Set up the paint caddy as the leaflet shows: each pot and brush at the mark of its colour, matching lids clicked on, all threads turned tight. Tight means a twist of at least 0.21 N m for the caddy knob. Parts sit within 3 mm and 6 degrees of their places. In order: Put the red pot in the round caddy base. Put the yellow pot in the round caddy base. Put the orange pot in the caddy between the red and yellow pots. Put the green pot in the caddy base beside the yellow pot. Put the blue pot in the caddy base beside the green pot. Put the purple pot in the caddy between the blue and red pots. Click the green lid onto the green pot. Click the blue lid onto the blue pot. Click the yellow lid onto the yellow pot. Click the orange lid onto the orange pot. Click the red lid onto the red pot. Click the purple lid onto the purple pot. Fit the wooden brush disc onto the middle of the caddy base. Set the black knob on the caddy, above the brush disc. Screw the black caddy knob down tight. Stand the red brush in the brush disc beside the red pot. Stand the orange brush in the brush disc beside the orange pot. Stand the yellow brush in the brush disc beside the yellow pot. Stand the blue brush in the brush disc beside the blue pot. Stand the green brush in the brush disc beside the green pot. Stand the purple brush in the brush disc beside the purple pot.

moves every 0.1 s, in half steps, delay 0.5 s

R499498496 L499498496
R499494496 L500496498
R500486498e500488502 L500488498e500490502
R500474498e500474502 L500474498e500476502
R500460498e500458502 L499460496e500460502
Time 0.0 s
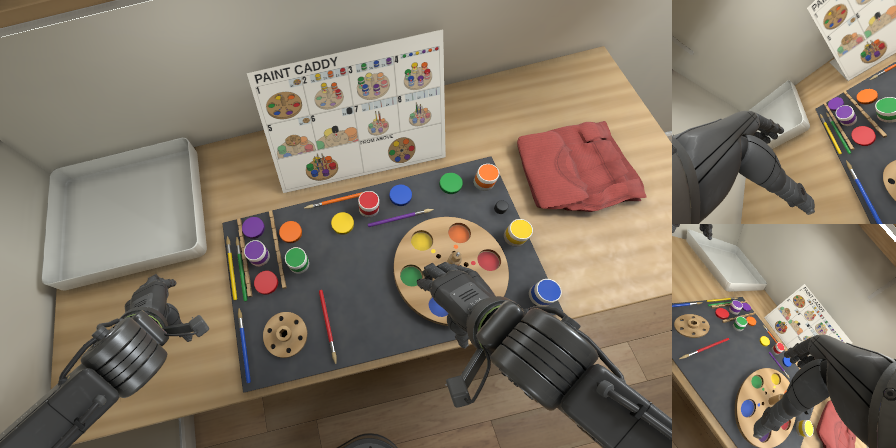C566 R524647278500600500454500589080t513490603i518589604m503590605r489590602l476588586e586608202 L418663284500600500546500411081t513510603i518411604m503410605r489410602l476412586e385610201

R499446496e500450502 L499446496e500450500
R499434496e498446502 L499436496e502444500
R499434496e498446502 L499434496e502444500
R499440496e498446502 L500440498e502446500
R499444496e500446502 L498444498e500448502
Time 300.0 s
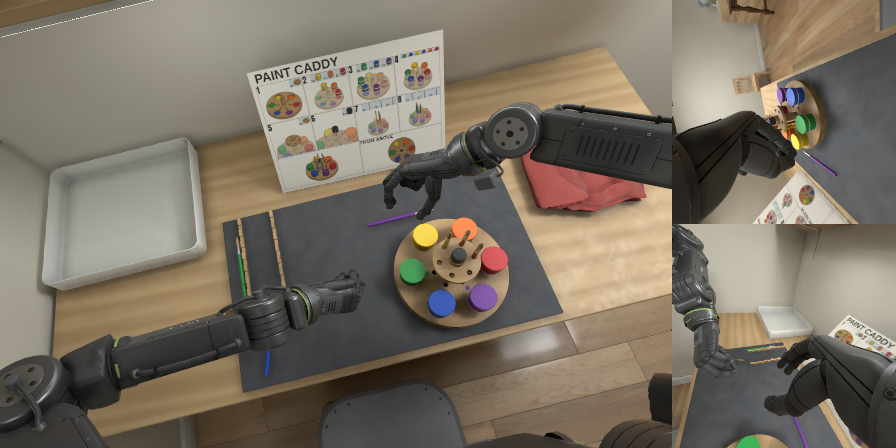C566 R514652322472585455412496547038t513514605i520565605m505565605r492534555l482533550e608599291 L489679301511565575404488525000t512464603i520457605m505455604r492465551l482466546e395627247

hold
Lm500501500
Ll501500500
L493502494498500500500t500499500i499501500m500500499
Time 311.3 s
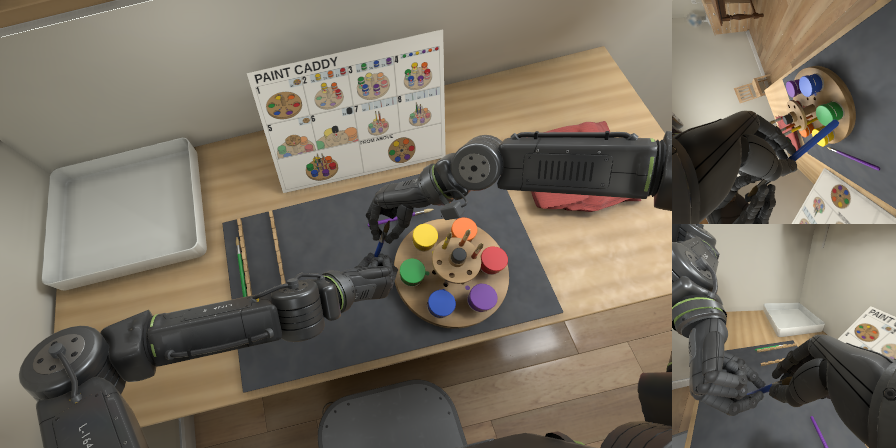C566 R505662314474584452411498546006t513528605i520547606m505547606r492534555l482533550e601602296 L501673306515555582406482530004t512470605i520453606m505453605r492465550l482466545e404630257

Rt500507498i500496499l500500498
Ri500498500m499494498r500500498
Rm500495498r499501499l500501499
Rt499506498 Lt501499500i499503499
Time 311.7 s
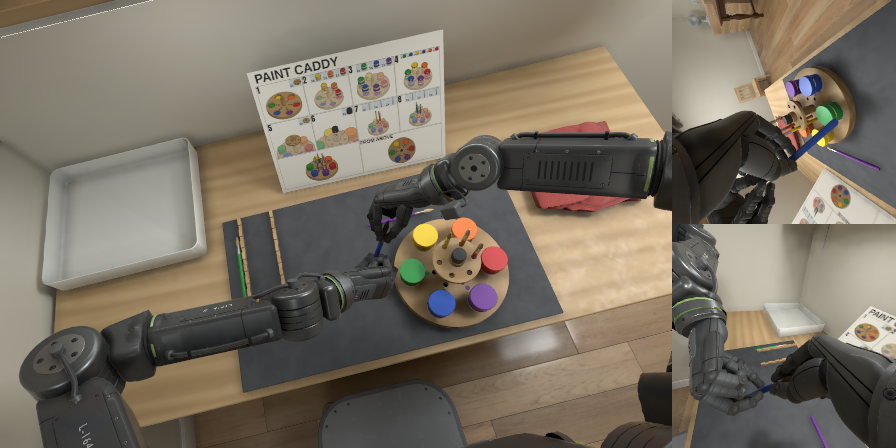C566 R505662314474584452411498546001t513530605i519542605m506546606r492534555l482533549e601602296 L501673306515555582406482530004t512470605i520453606m505454605r492465550l482466545e404630257

Ri499498499 Lt501501501i499501500
Lt501506501i500496500m500496500r500500502l501501502
L499498496t500510502i500491501m500491501l500501503
Lt500511501i500490500m500490501r500501505l500500503
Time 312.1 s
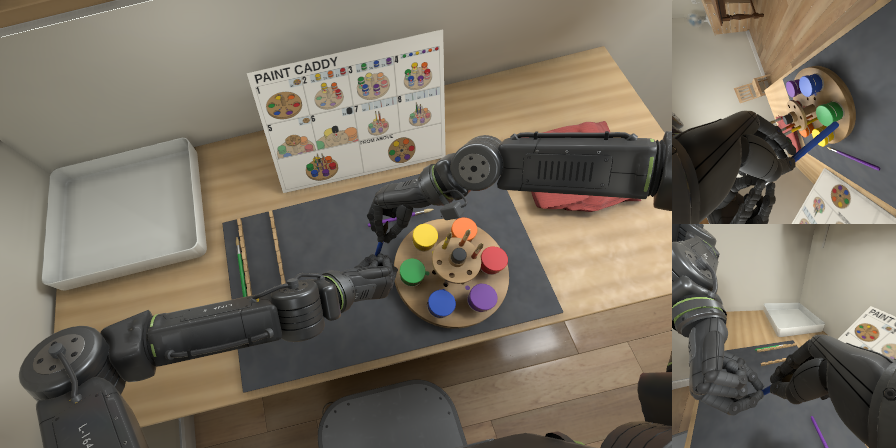C566 R505663314474584452411498546000t514531605i520539605m505546606r492534552l482533547e601602296 L501673306515555582406482530000t512465603i520454605m505455604r492465550l482466545e404630257

Rt499507498m500495498r500500499 Ll500500502
Rl500500499
Rm499494497 L500500498l500500501
Lr500500501l500500501
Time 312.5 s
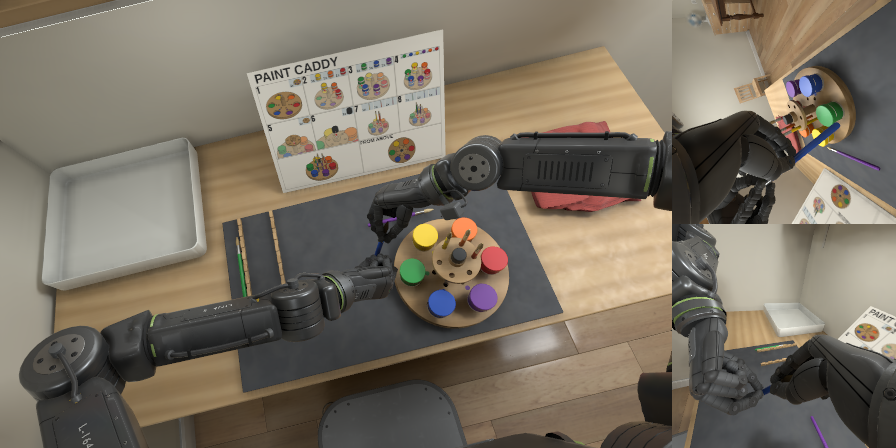C566 R505663314474584452411498546000t514530605i519539604m505546606r491534551l482534546e601602296 L501673306515555582406482530000t513466603i520455605m505454604r492465550l482466545e404630257

hold
Rt499508498 L499498496
L498494489
Rr500501499 L497486479
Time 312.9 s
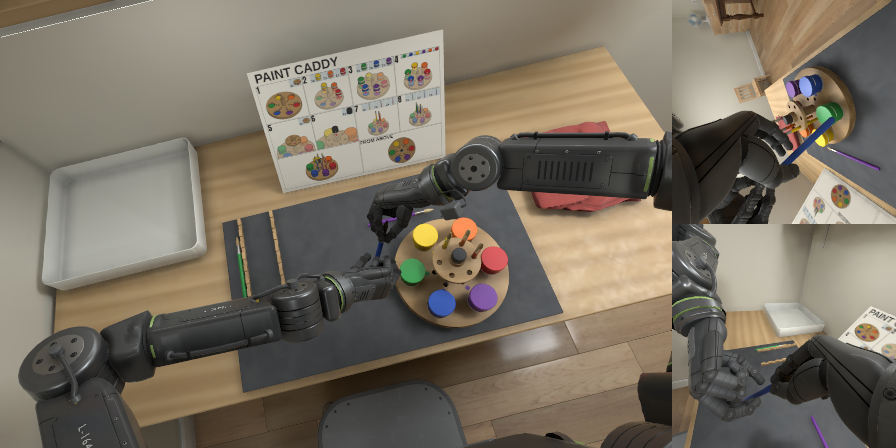C566 R505662314474584452411498546000t513531605i519539604m506546606r491534551l482534546e601602296 L501673306515555582406482530019t513476604i520445605m505445605r492466555l482467549e404630256

L495482474500496500500
L495484474500490500500
R507496495502498498500 L500490484500480500500
R520494492507496497500 L505500497500470500500
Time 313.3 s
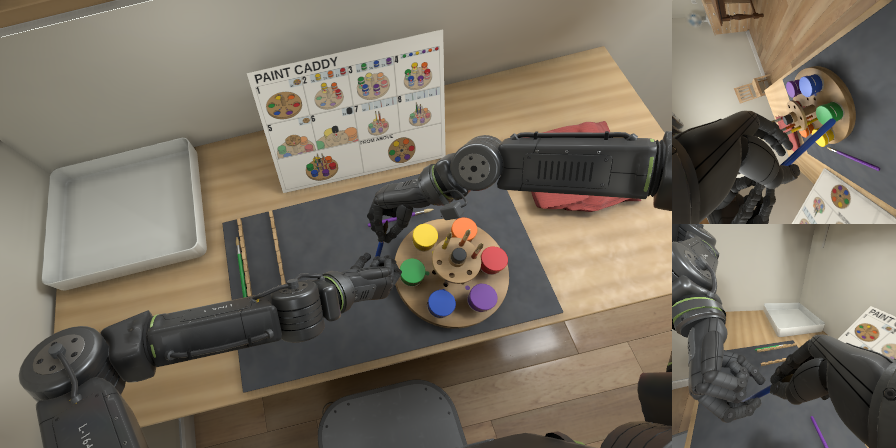C566 R505663314474584452411498546000t513531605i519539604m505546606r491534550l482534545e601602296 L501673306515555582406482530020t513477604i520445605m505444605r492466556l482467549e404630256

R540488486515490495500 L507506508500464500500
R562482479528484492500e549470464 L508508512500464500500
R584476472542476487500e560464450 L506506511502468500500
R602472463553468483500e575466431 L506506510502474500500
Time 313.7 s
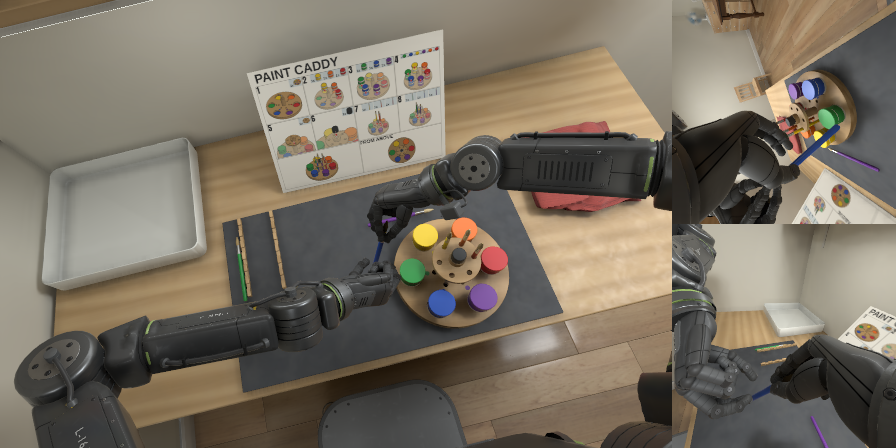C566 R505662314474584452411498546000t513531605i520539604m505546606r491535550l482534545e601602296 L501671302514555582406482528020t513477604i520445605m505444605r492466556l482467550e403631255

R609474461558466480500 L504506509502480500500
R607482462554466479500 L502506509500486500500
R589498469545472483500 L503504507
R567516476532480487500
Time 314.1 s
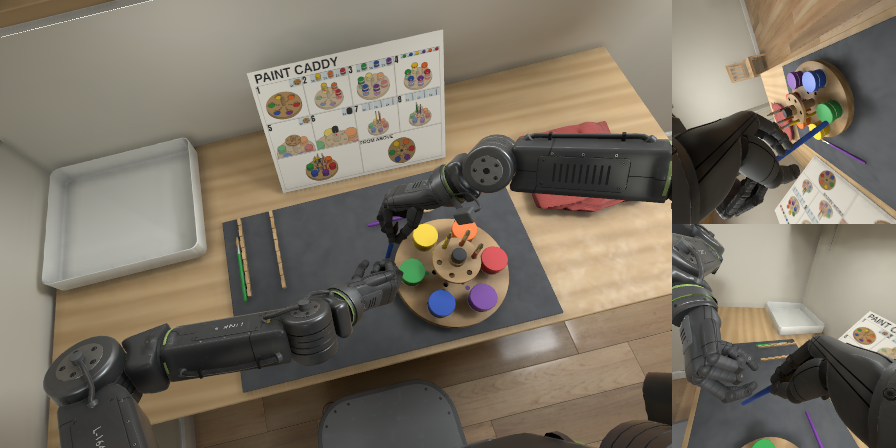C566 R511661313478588458409497542000t513531605i520539604m505546606r491535550l482534545e606600293 L501671303498556583402482510020t513477604i520445605m505444605r492466556l482467550e407639254

R542528485518488492500 L500502502
R520530492
R507522495
R501512496
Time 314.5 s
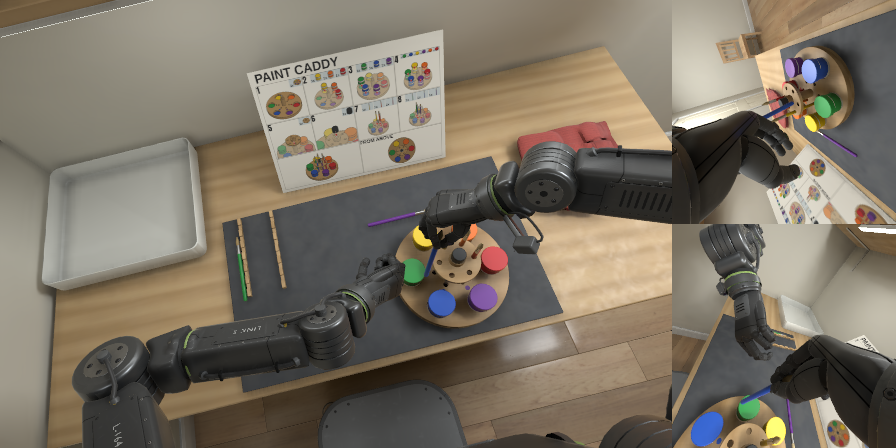C566 R529657308492599486403496523000t513531605i520539604m505546606r491535550l482534545e620596279 L502673305487555582402482497020t513477604i520445605m505444605r492466556l482467550e412643255

hold
hold
hold
hold
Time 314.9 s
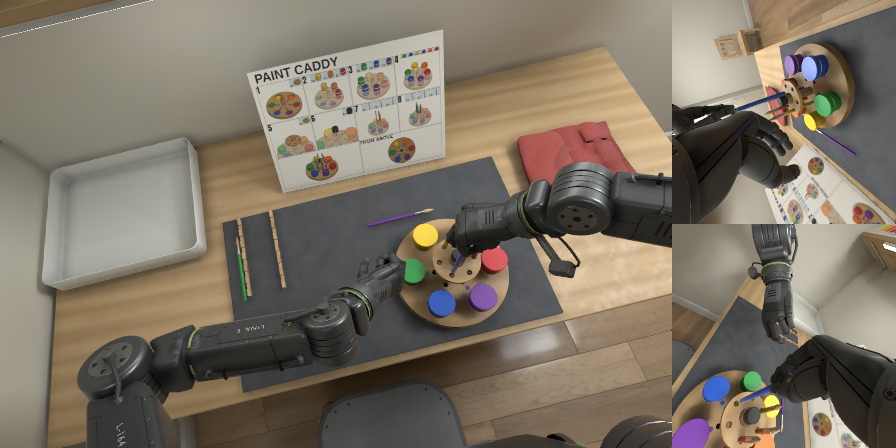C566 R539661306498600500401498514000t513531605i520539604m505546606r491535550l482534545e626599271 L502673306486555582402482496020t513477604i520445605m505444605r492466556l482467550e413644255

hold
hold
R499504496502500500500
R499510494503500503500
R500514492
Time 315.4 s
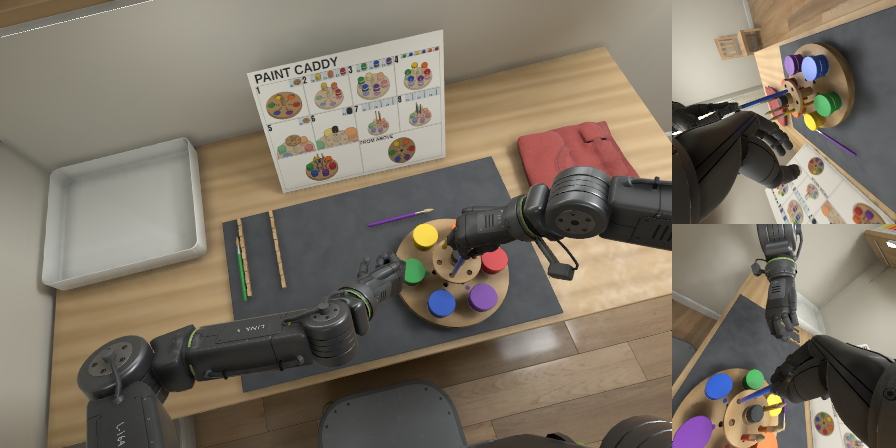C566 R539663305499600500401499514000t513531605i520539604m505546606r491535550l482534545e626599271 L502673306486555582402482496020t513477604i520445605m505444605r492466556l482467550e413644255

R499512494
R499512496
R498512498
R498514498t498507497
R498514498
R498510498
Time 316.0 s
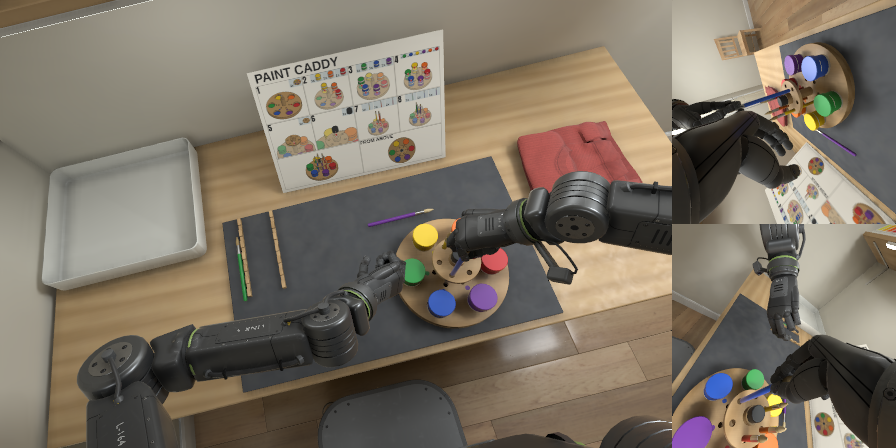C566 R539665305498600501401497514000t513531605i520539604m505546606r491535550l482534545e626600270 L502673306486555582402482496020t513477604i520445605m505444605r492466556l482467550e413644255

hold
hold
hold
R499508496
